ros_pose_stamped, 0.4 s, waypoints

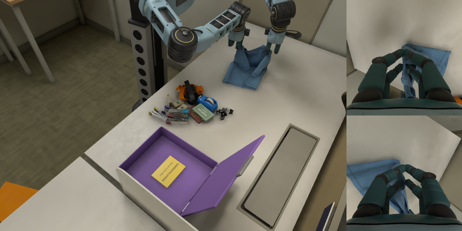R 386 9 884, -3 44 -90, -7 89 44, 0, tips 19 -3 132, 19 6 133, -19 8 132, -19 -9 132. L 550 28 894, 2 30 -95, 8 -95 -30, 0, tips 19 3 132, 19 -6 133, -19 -8 133, -19 8 133. Base. Camera 629 -1017 1563, -32 56 -77, 87 50 0
right_pose: {position: {x: 0.3856, y: 0.0085, z: 0.8836}, orientation: {x: 0.036, y: -0.973, z: -0.227, w: 0.008}}
right_gripper: {position: 0.0000}
right_thumb: {thumb_x: 0.0187, thumb_y: -0.0031, thumb_z: 0.1317}
right_index: {index_x: 0.0186, index_y: 0.0065, index_z: 0.1329}
right_middle: {middle_x: -0.0186, middle_y: 0.0082, middle_z: 0.1324}
right_ring: {ring_x: -0.0186, ring_y: -0.0085, ring_z: 0.1323}
left_pose: {position: {x: 0.5499, y: 0.0283, z: 0.8935}, orientation: {x: -0.988, y: -0.040, z: -0.017, w: 0.151}}
left_gripper: {position: 0.0000}
left_thumb: {thumb_x: 0.0187, thumb_y: 0.0032, thumb_z: 0.1316}
left_index: {index_x: 0.0186, index_y: -0.0065, index_z: 0.1325}
left_middle: {middle_x: -0.0186, middle_y: -0.0077, middle_z: 0.1330}
left_ring: {ring_x: -0.0186, ring_y: 0.0077, ring_z: 0.1330}
base: {forward: 0.0000, left: 0.0000, turn_left: 0.000}

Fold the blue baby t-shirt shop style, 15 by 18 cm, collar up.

right_pose: {position: {x: 0.3864, y: -0.0093, z: 0.8836}, orientation: {x: 0.026, y: -0.974, z: -0.227, w: 0.006}}
right_gripper: {position: 0.0004}
right_thumb: {thumb_x: 0.0187, thumb_y: 0.0176, thumb_z: 0.1192}
right_index: {index_x: 0.0186, index_y: -0.0263, index_z: 0.1109}
right_middle: {middle_x: -0.0186, middle_y: -0.0224, middle_z: 0.1126}
right_ring: {ring_x: -0.0186, ring_y: 0.0221, ring_z: 0.1126}
left_pose: {position: {x: 0.5508, y: 0.0057, z: 0.8935}, orientation: {x: -0.988, y: -0.036, z: -0.020, w: 0.151}}
left_thumb: {thumb_x: 0.0187, thumb_y: -0.0175, thumb_z: 0.1194}
left_index: {index_x: 0.0186, index_y: 0.0249, index_z: 0.1119}
left_middle: {middle_x: -0.0186, middle_y: 0.0256, middle_z: 0.1114}
left_ring: {ring_x: -0.0186, ring_y: -0.0249, ring_z: 0.1113}
base: {forward: -0.0003, left: 0.0079, turn_left: 0.018}
